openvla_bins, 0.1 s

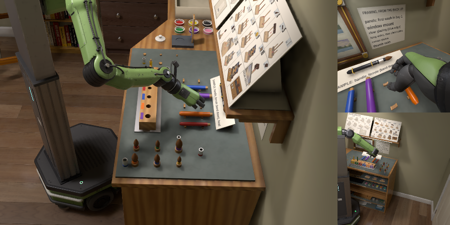R 123 -53 1595, 35 24 91, 75 51 -42, 29, tips 15 25 125, 24 69 126, 7 69 126, -10 41 66. Base. Camera 1972, 4 -71 -70

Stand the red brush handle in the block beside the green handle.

132 132 123 118 134 138 77 128 128 128 128 128 128 128 128 128 128 128 128 128 128 128
